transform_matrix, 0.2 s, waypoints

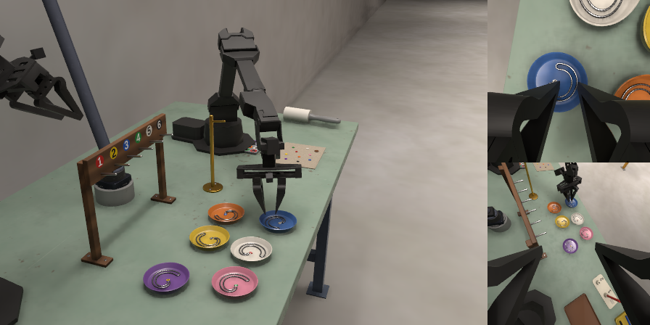R 219 -305 352, 34 58 -74, 94 -26 23, 66. L 415 75 41, 15 -18 -97, -92 -38 -7, 22. Camera 794 -791 586, -42 81 -41, 89 46 1
right matrix: 0.065 0.938 0.340 0.219 0.774 -0.263 0.576 -0.305 0.630 0.226 -0.743 0.352; gripper: 0.066
left matrix: 0.353 -0.924 0.146 0.415 -0.909 -0.376 -0.180 0.075 0.221 -0.069 -0.973 0.041; gripper: 0.022

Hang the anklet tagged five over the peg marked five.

right matrix: 0.065 0.938 0.341 0.218 0.774 -0.263 0.576 -0.305 0.630 0.227 -0.743 0.352
left matrix: 0.361 -0.924 0.126 0.416 -0.915 -0.377 -0.140 0.075 0.177 -0.065 -0.982 0.029
